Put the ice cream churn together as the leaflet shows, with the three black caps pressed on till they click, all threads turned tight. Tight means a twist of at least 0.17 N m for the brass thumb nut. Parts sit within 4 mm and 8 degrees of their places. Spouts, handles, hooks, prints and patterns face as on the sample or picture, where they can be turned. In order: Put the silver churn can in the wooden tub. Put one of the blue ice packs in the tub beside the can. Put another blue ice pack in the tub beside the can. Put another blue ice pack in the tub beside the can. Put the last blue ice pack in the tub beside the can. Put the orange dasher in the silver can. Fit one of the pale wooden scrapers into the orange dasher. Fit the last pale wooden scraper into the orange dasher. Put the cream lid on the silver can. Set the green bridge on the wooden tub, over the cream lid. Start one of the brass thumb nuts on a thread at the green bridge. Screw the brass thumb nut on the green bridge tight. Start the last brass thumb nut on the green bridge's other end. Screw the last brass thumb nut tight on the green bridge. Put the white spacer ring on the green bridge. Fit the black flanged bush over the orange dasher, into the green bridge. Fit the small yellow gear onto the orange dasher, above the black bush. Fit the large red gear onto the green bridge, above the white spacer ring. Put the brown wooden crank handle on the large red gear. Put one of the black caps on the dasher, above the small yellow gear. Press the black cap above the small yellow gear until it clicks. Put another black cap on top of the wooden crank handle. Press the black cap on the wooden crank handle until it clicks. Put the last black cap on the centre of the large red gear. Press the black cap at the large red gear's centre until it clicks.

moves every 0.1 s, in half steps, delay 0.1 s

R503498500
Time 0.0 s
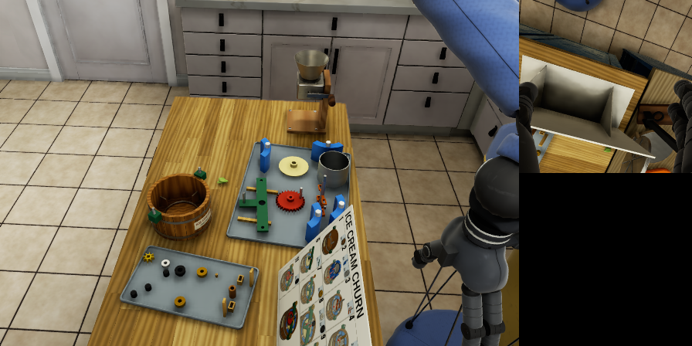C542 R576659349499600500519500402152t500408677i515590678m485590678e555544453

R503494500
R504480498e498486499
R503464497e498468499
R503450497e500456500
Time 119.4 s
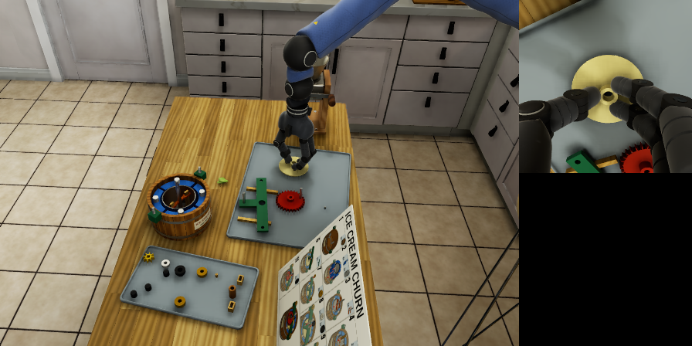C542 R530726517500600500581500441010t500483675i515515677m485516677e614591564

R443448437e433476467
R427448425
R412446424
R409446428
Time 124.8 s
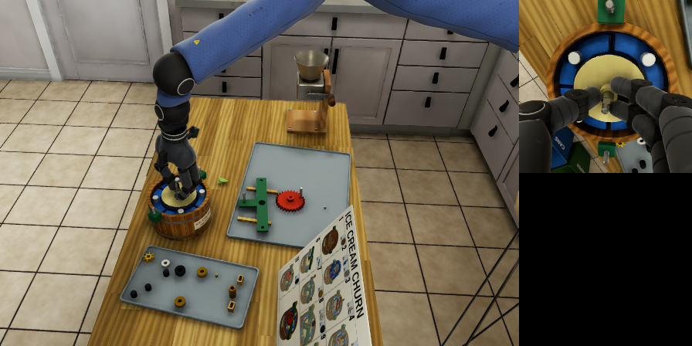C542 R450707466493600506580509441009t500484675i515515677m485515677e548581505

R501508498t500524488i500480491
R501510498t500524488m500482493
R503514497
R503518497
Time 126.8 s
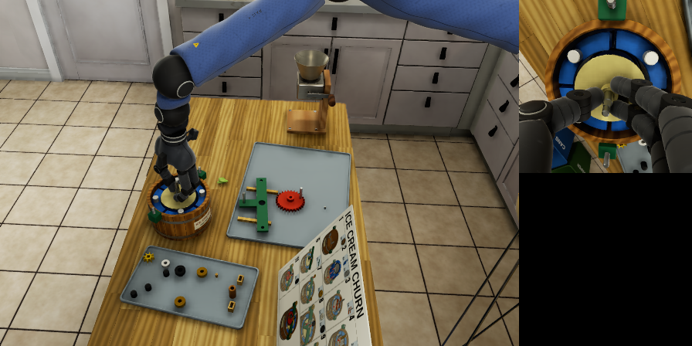C542 R449708466492600506580510441006t500486674i515515678m485515677e548582505

Rt500499499i500503500m500503500
R506502500t500498500i500504500m500504500
R506500500t500491501i500510500m500509500
R506488500t500488503i500511501m500511501
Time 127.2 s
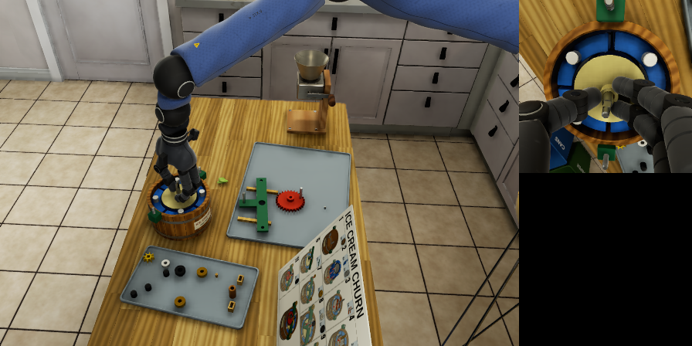C542 R449709466492600506580510441011t500484673i515518677m485518677e548582505

R504472498t500486503i500510501m500510501
R503454497t500495502i500504501m500505501
R501444496i500500501m500500501
R501450496t500502500i500498500m500498500
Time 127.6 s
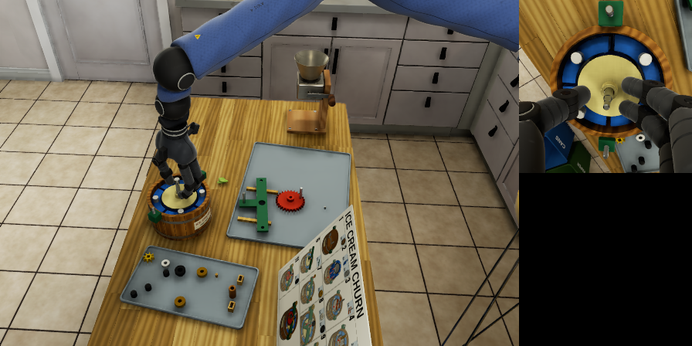C542 R450703466492600506580510441034t500471676i515528678m485528678e549580506

R503464497
R503480497
hold
hold
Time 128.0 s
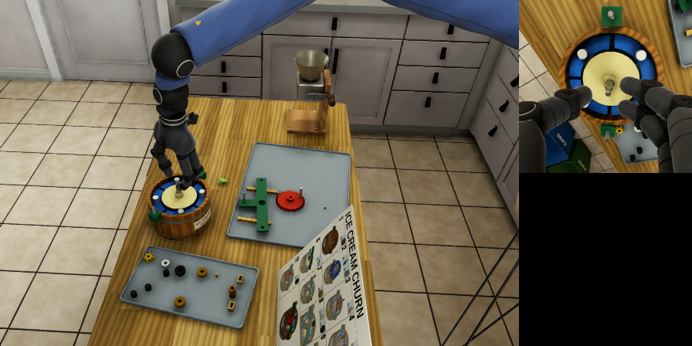C542 R450696466492600506580510441031t500473676i515526678m485526678e550576506

hold
R513486500500498500500t500495500i500505500m500504500
R529476503500496500500t500487500i500513500m500513500
R559480510498486499500t500479500i500521500m500521500e529480540
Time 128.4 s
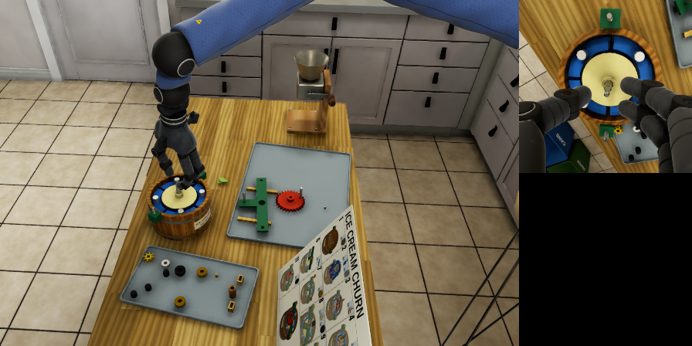C542 R451695467492600506581509442034t500471676i515528678m485528678e550575507

R589496515498472496500t500475500i500526500m500526500
R611510520497458495500t500479500i500522500m500522500
R623522522496450492500
R626532525498446490500
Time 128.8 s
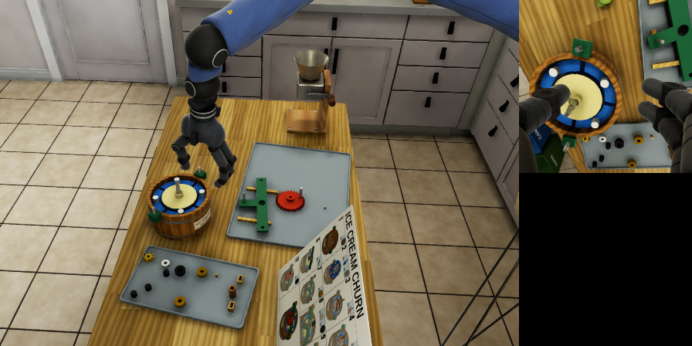C542 R470696470494600503592507462087t500444677i515554678m485554678e560570520

R623540522498448490500e555506562
R606550516496456492500t500499500e541510545
R583554513498466493500e529522534
R550550506500480494500e510528516
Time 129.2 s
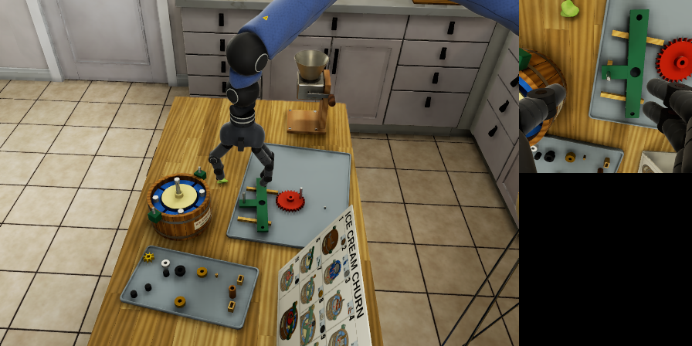C542 R494705475498600500600502496094t500441677i515558678m485558678e572571533

R524540502500492497500
R507522498
hold
hold
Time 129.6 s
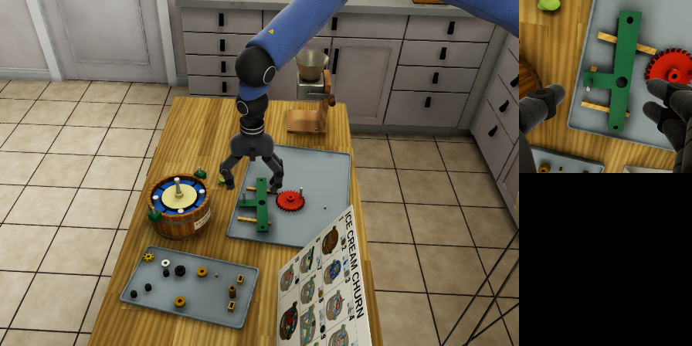C542 R499713476500600500600500502095t500441677i515558678m485558678e573575536

hold
R500506497
R500518497500502500500
R500530497
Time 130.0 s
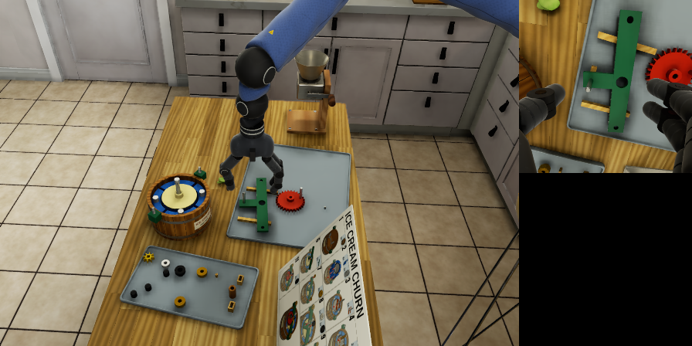C542 R499714476500600500600500502095t500441677i515558678m485558678e573575536

R501534498
R503536497
R503538497
R503538497
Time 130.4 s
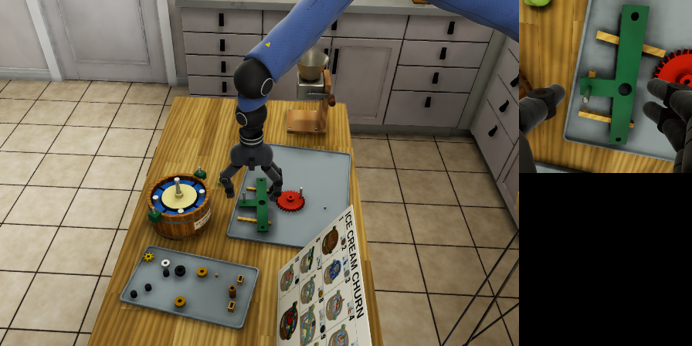C542 R498722476501600500600499501095t500441677i515558678m485558678e572580535

R501536498e488522490
R503528497e489514491
R501514496e494512495
R503502497e497512497
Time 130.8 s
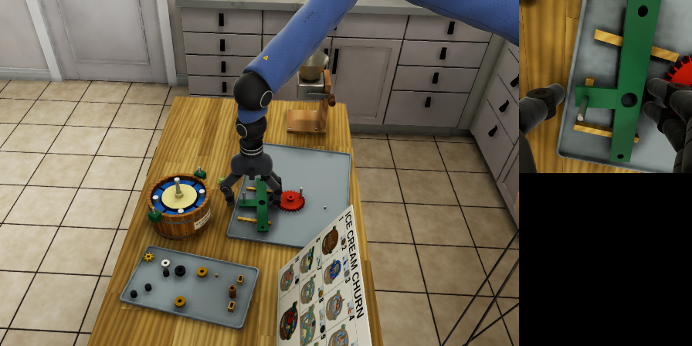C542 R498729476500600500600500501095t500441677i515558678m485558678e570584533

R504500498e498512499
hold
hold
R494498498
R487498497
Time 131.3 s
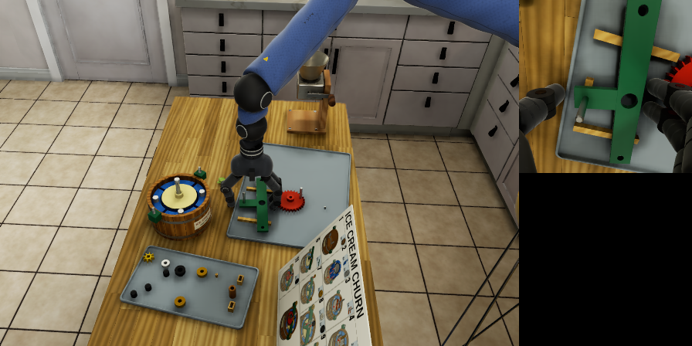C542 R499729476500600500600500501095t500441677i515558678m485558678e570585533

R484498497
R484498497
R490496499
Ri500497500m500498500
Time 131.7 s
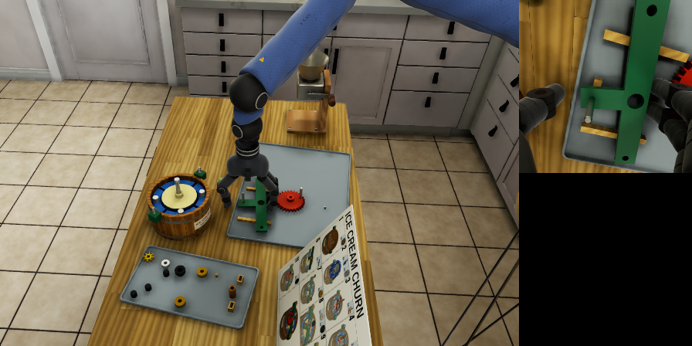C542 R496730476501600500600499501097t500441677i515560678m485560678e568585532

R508496499
R515498497i500497500
R514498496i500499500
hold
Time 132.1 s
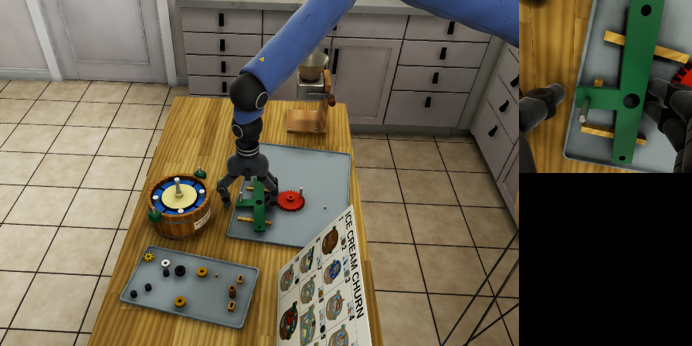C542 R496729476500600500600500501094t500441677i515557678m485558678e569585533

Ri500502500
hold
Rt500503500i500496500m500496500
Rt500505500i500495500m500495500
Rm500495500
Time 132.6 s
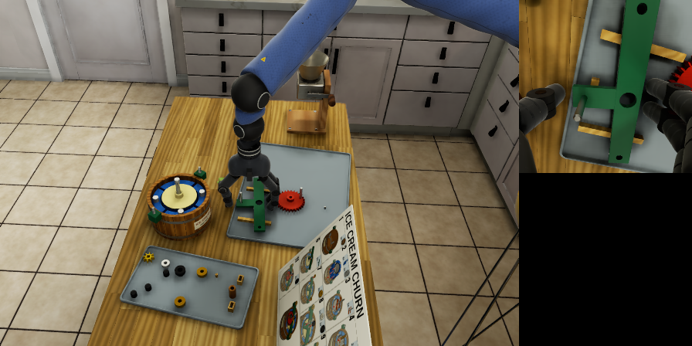C542 R497729476500600500600500501092t500442677i515556678m485557678e569585533

Ri500495500m500495500
Rt500504500i500495500m500495500
Rt500504500i500495500m500495500
Rt500504500i500495500m500495500
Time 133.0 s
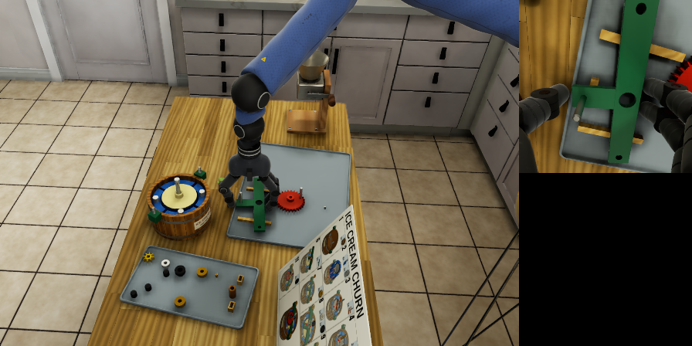C542 R497729476500600500600500501083t500446677i515552678m485552678e569585533

Rt500505500i500495500m500495500
Rt500499500i500495500m500495500
Rt500500499i500499500m500499500
Rt500505500i500497500m500497500
Rt500507500i500496500m500497500
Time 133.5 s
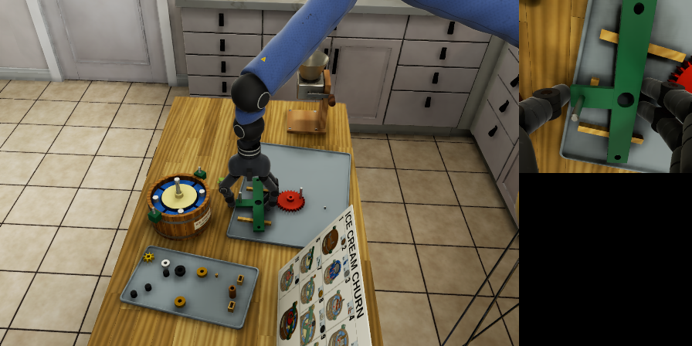C542 R497729476500600500600500501077t500449676i515549678m485549678e569585533

Rt500508500i500495500m500495500
Rt500508499i500494499m500494499
Rt500509499i500493499m500493499
Rt500510499i500492499m500492499
R501496498t500511499i500492500
R501494498
Rt500512498i500491499m500491499
Rt500513498i500490499m500490499
Rt500514498i500489499m500489499
hold
Rt500512499i500491499m500491499
Rt500504500i500497500m500497500
Rt500499500i500501500m500501500
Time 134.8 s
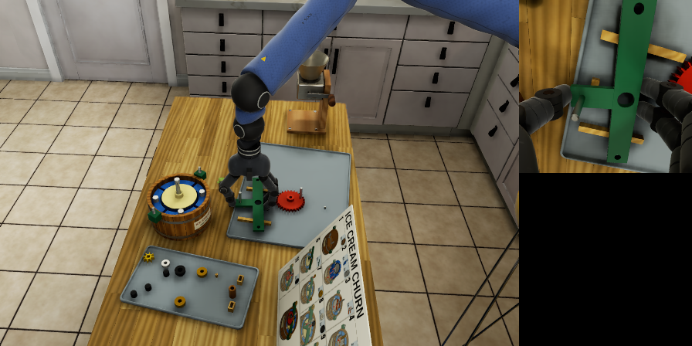C542 R497729476500600500600500501074t500450677i515547678m485547678e569585533

Rt500498500i500502500m500502500
R503496497t500497500i500504500m500504500
Rt500497500i500504500m500504500
hold
hold
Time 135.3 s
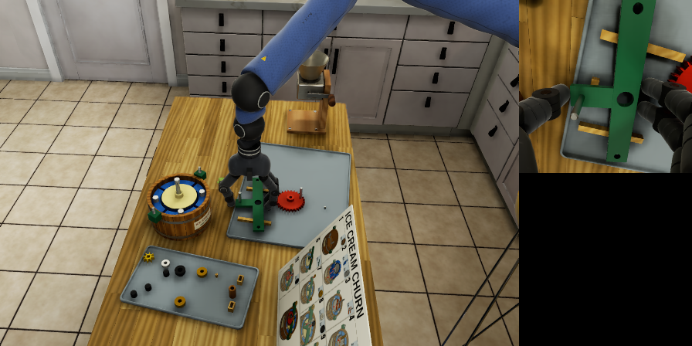C542 R497729476500600500600500501082t500447677i515551678m485551678e569585533

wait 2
Rt500505500i500495500m500495500
hold
Rt500505500i500495500m500495500
Rt500499500i500495500m500495500
Rt500505500i500496500m500496500
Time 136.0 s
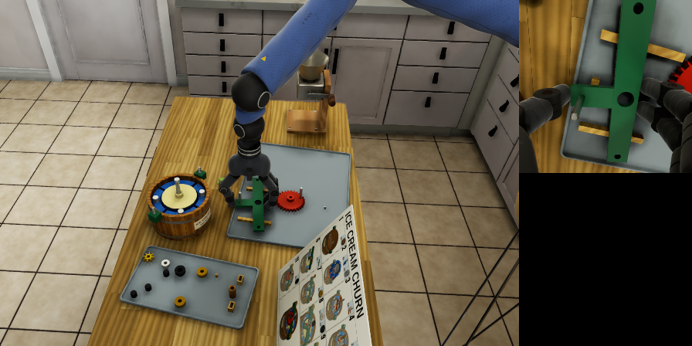C542 R497729476500600500600500501077t500448677i515547678m485547678e569585533

Rt500517498i500488499m500488499
Rt500530494i500480497m500480497
Rt500532493i500477496m500477496
Rt500532492i500475495m500475495
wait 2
R503478497
R500456497502502501500
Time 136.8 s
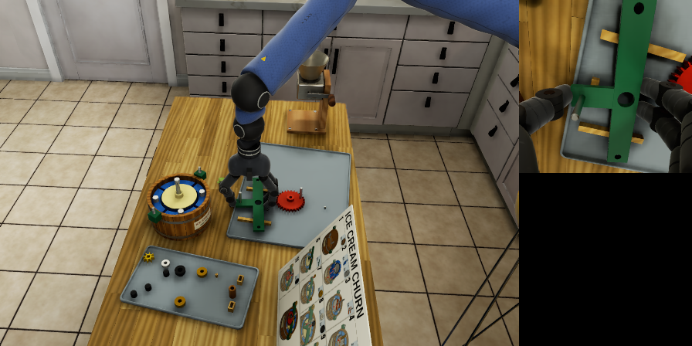C542 R497729476500600500600500501073t500452676i515547678m485547678e569585533

R493426496502510501500
R481402495500518500500e504456498
R452388491500526497500e487450478
R425392487500534497500e470460461
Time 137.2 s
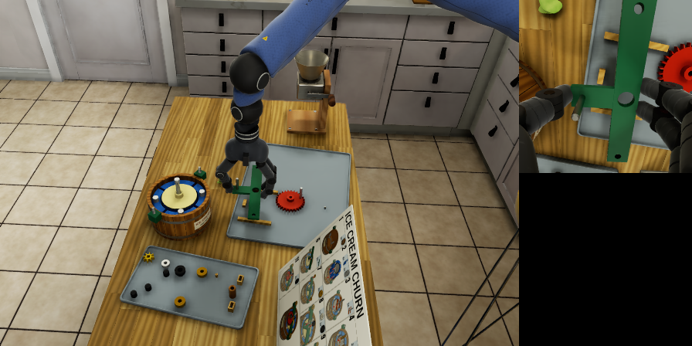C542 R494713476499600500600501492072t500452676i515547678m485547678e571578534

R400414482501540498500e453480444
R384430483500540500500e440486429
R374448483500540500500
R374458483502538501500
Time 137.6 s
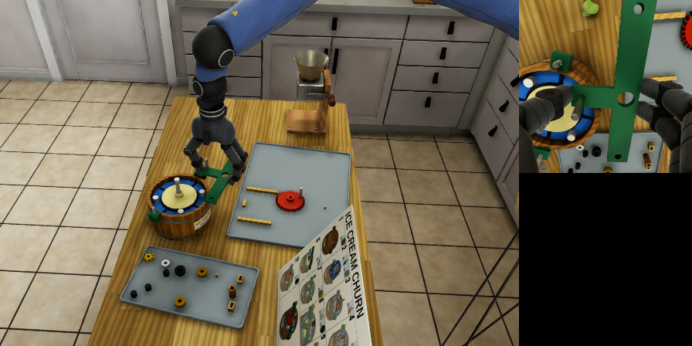C542 R472697473501600499593499464072t500452676i515547678m485547678e563571524

R382474482502532501500
R398488485502522501500
R431504489502512501500
R461514493
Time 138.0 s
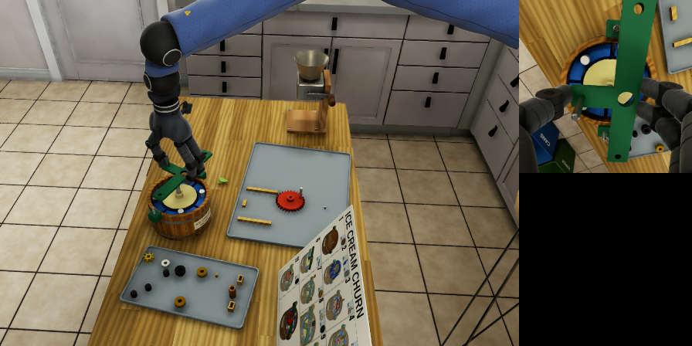C542 R448693470501600499584498445072t500452676i515547678m485547678e549575505

R487512497
hold
R503494500500500503500
hold
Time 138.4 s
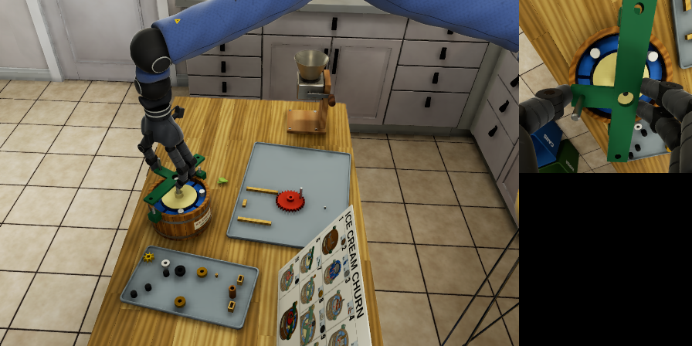C542 R445696469501600500583499445072t500452676i515547678m485547678e545577499

R503498497
R504506495
R503514497
R504516498497500500500
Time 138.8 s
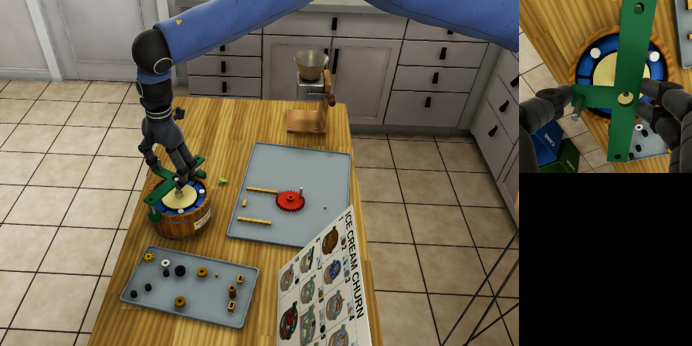C542 R445697469500600500583500445072t500452676i515547678m485547678e546578500

R504516498
R504510498
hold
hold
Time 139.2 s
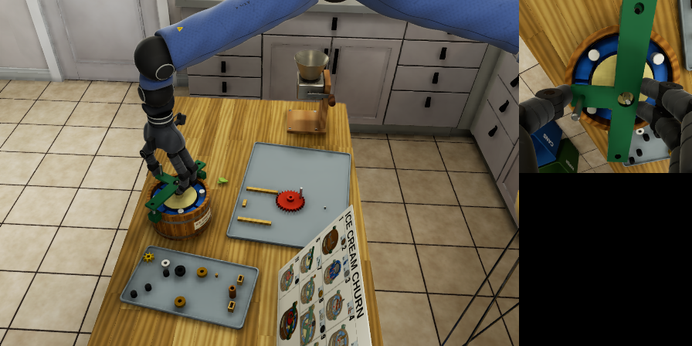C542 R445702469500600498583499445072t500452676i515547678m485547678e546581501

R503494497
hold
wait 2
R503496497
R503500497
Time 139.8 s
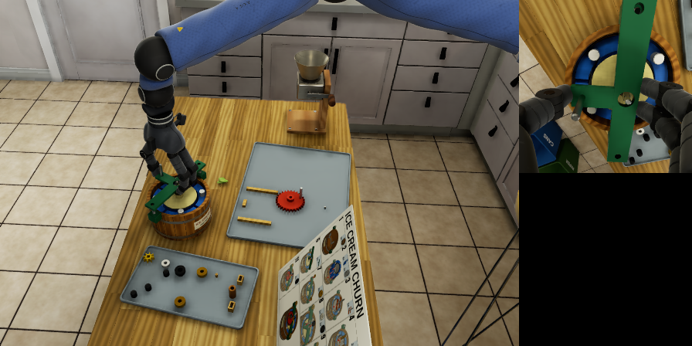C542 R445702469500600498583499445072t500452676i515547678m485547678e546581501

R503504497
R503506497
R503506497
R503506497
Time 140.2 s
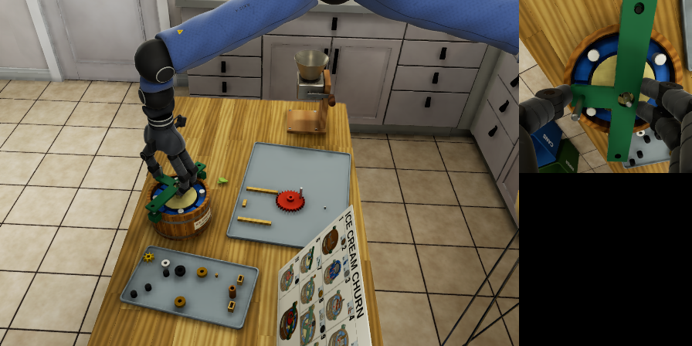C542 R445703469500600498583499445072t500452676i515547678m485547678e545582500

R503506497e490512484
R503506497e490512484
R503506497e490512484
R504506498
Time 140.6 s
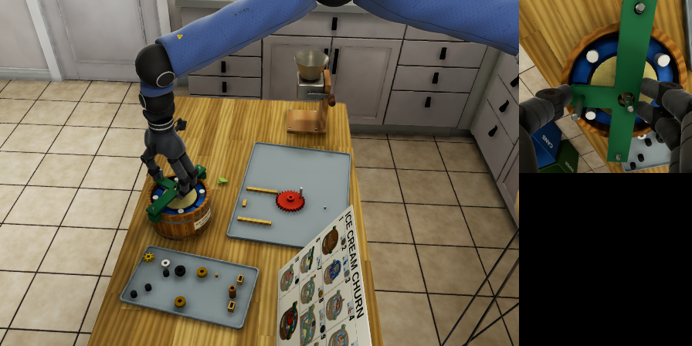C542 R445706469500600498583499445072t500452676i515547678m485547678e545583500

R504504498
R504500498
hold
hold
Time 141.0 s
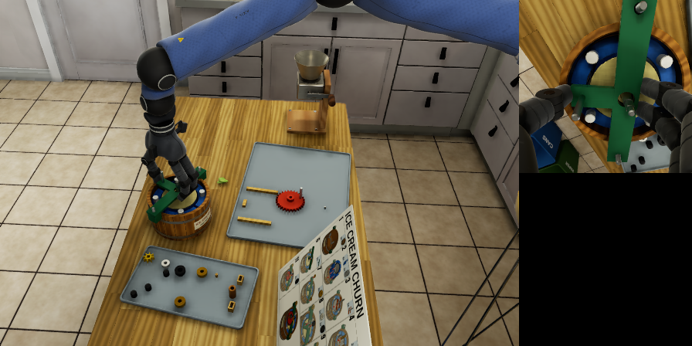C542 R445707469500600499583500445072t500452676i515547678m485547678e545584500

R501500498t500522496i500482497m500482497
Rt500506500i500495500m500495500
Rt500499500i500501500m500501500
Rt500497500i500502500m500502500
Rt500496500i500503500m500503500
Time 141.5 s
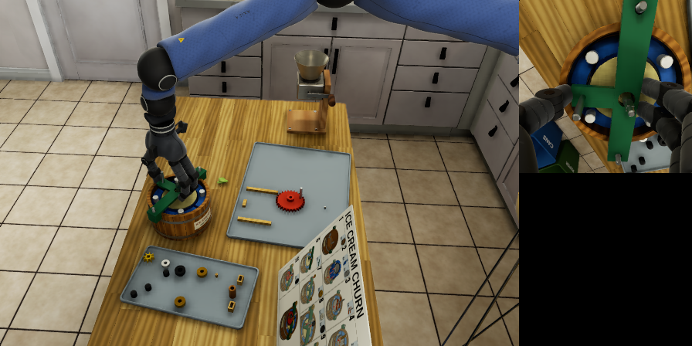C542 R445707469499600499583500445075t500451676i515549678m485549678e545584500

Rt500495500i500503500m500503500
Rt500492500i500505500m500505500
Rt500491501i500504500m500504500
Rt500491501i500502500m500502500
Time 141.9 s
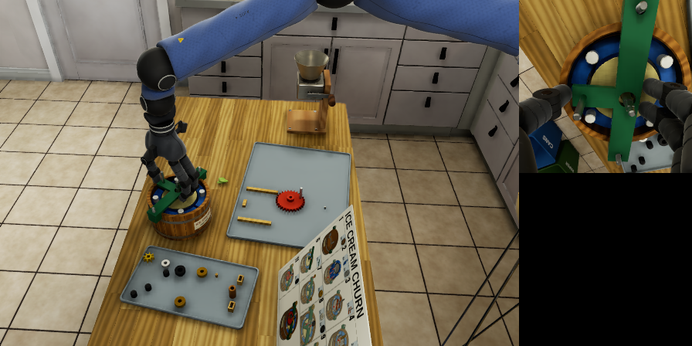C542 R445707469500600499583500445083t500447676i515553678m485553678e545584500

R503498497t500498501
R503492497t500499500
R503478497
R503458497
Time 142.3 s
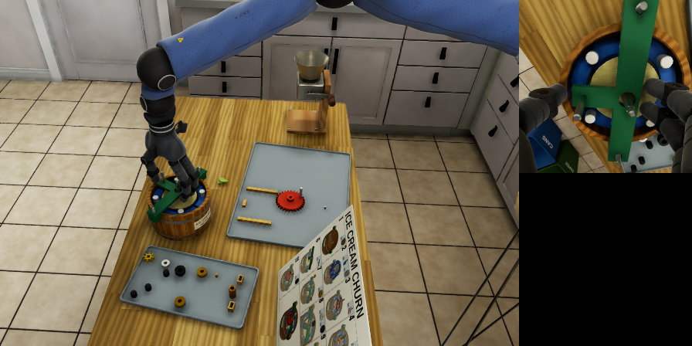C542 R445707469500600498583499445089t500443677i515554678m485554678e545584500

R503434497t500501500
R503420497
R503428497
R503450497501500498500t500501500
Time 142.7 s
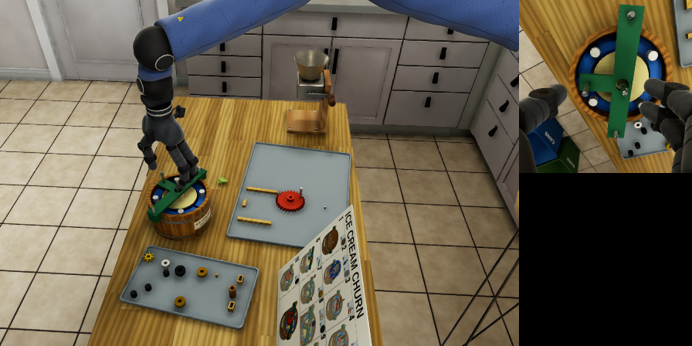C542 R445694469500600498583499445088t500443677i515554678m485554678e546577501

R501476498
R501492496
hold
R503496497
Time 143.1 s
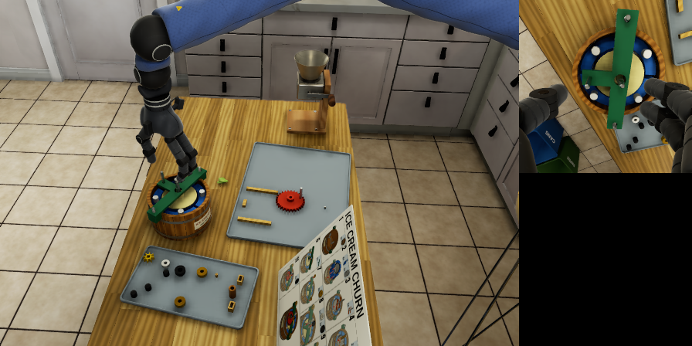C542 R445690469500600499583499445088t500444677i515554678m485554678e547574500

hold
hold
hold
R503496497
hold
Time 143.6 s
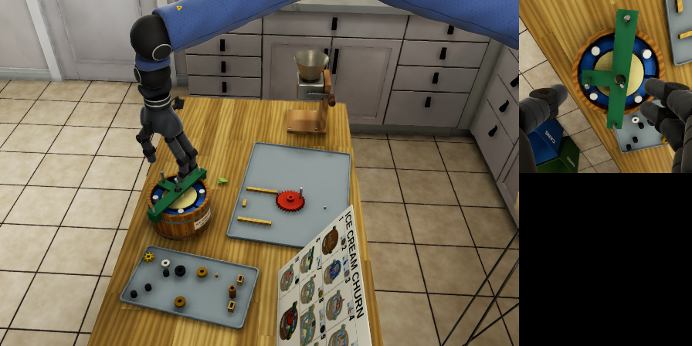C542 R445689469500600499583499445088t500444677i515554678m485554678e547574500

hold
Rm500501500
Rt500494501i500506501m500506501
Rt500486503i500517502m500518502
Rt500469501i500525502m500524502
Rt500473500i500525500m500525500
Ri500518498m500518498
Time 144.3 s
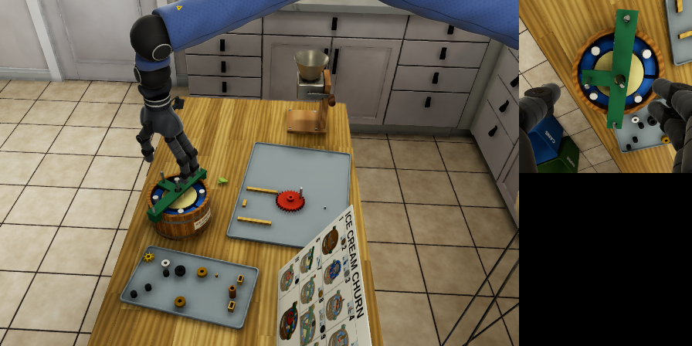C542 R445689469500600499583499445117t500429679i515569680m485569681e547574500

Rt500490498i500513498m500513498
Rt500494498
Rt500497499i500504499m500504499
R504494495t500505500i500495500m500495500
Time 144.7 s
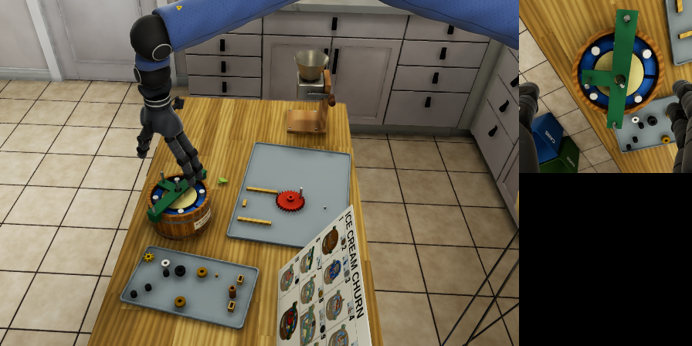C542 R445689469500600499583499445152t500408677i515590678m485590679e547574500

R509486486t500512500i500488500m500488500
R513482472500492500500i500489500
R525492445500472500500t500510499i500490499m500490499
R533508423500450500500t500507499i500490499m500490499e491490479
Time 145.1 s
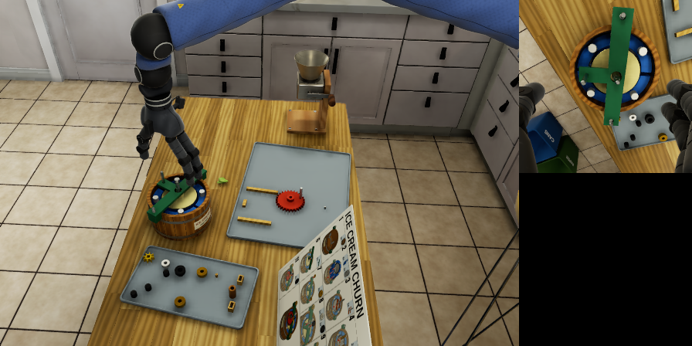C542 R446688467500600499584499446139t500418677i515580679m485580679e547572501

R537524416502428501500t500507500i500489500m500489500e486488470
R536532420502416501500t500506500i500488500m500489500
R535536425500412500500t500507500i500488500m500488500
R532536428500410500500t500507500i500489500m500489500
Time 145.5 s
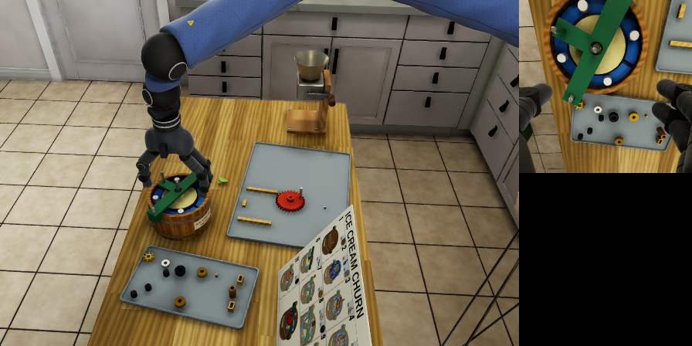C542 R453692451500600500600500492119t500427677i515568678m485568678e546568497

R532540428500410500500t500508500i500488500m500488500
R533542426500410500500t500508500i500488500m500488500
R532546428499410502500t500509500i500488499m500488499
R531548429499410502500t500509500i500488493m500488494e482526469
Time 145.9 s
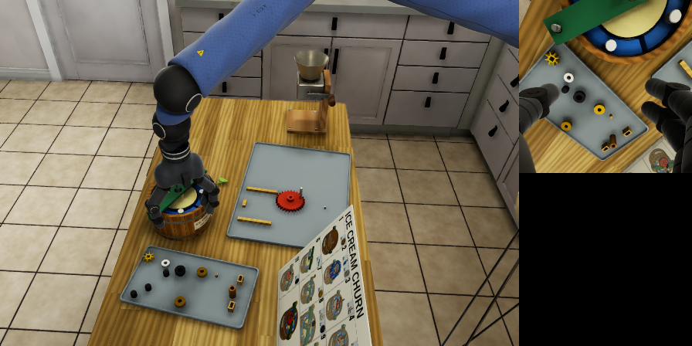C542 R459701436501600501584499555096t500435677i515554678m485554678e543567489

R531554435499412502500t500509500i500488487m500488488e480534470
R527560439499414502500t500509500i500487484m500487484e481548476
R521568450499426502500t500509499i500489488m500489487e481552473
R518576460500444500500t500511492i500490494m500490493e483568480
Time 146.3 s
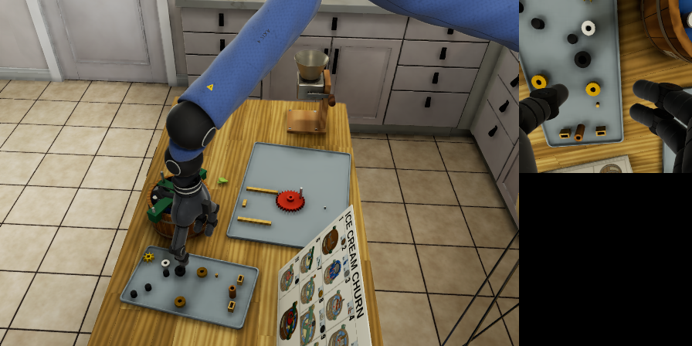C542 R465713422500600500533500594069t500446677i515537666m485538667e539571483

R512562476500468500500t500512487i500497498m500497498e488570493
R506542490t500513483i500496499m500496499e495556503
R503520497t500512488e497530500
R503504497499500502500t500509494e498512499
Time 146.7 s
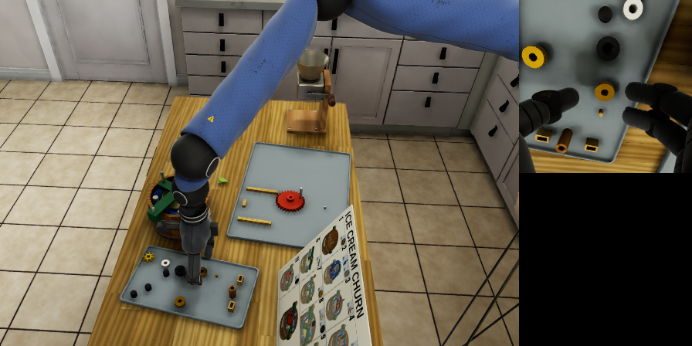C542 R467727417500600500506500600046t500461665i515529660m485530660e537583480

Rt500503502i500499500m500499500
Rt500499504i500495499m500495499
Rt500495501i500500501m500499500
Rt500505497i500499500m500499500
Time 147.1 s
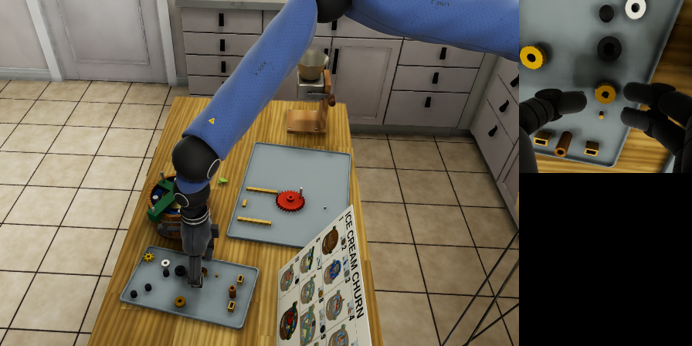C542 R468727417500600500506500600037t500468661i515527660m485527660e537584481

R500498500t500504497i500502501m500502501
R500498500i500501500
hold
Ri500501500
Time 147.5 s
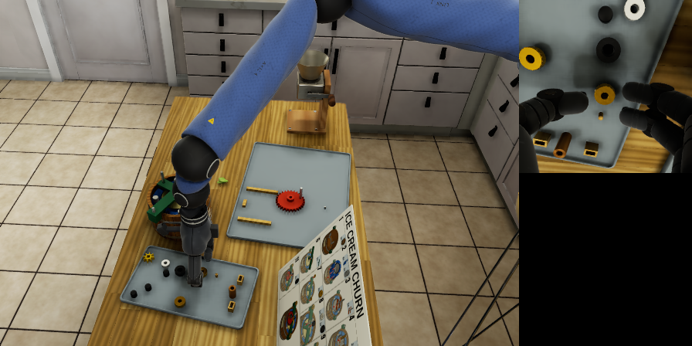C542 R467728417500600500506500600034t500471659i515527660m485527660e537584481

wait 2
R503504497
R505512494
R505516494
R503510497
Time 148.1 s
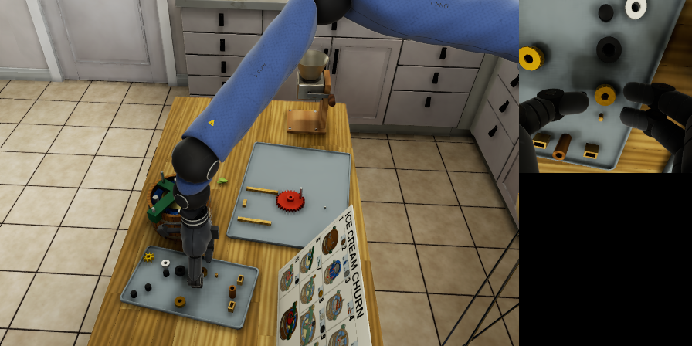C542 R468729417500600500506500600034t500471659i515527660m485527660e536585481

R501506498
R501508498
R503508497
hold
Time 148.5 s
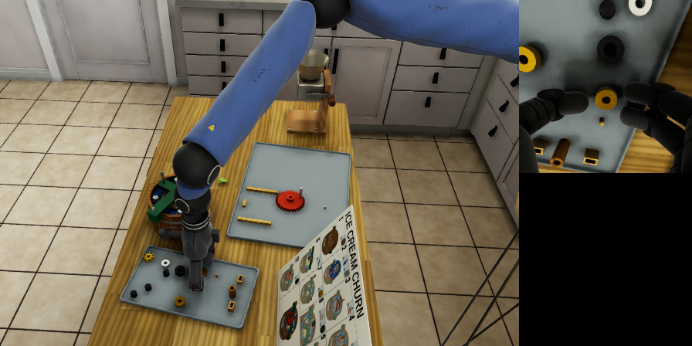C542 R468732417500600500506500600034t500471659i515527660m485527660e536587480

hold
Rt500501500i500499500m500499500
Rt500505500i500495500m500495500
hold
Rt500505500i500495500m500495500
